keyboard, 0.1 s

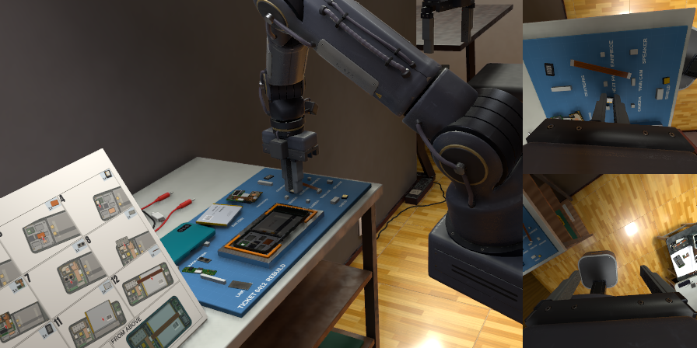R 375 293 1320, 0 100 0, 82 0 57, 110. L 14 526 1157, 0 100 0, 75 0 -67, 12. Base. Camera 557, -4 39 92, 99 10 0

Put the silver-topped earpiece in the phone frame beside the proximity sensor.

L> a4 r8 s9 q1 x2
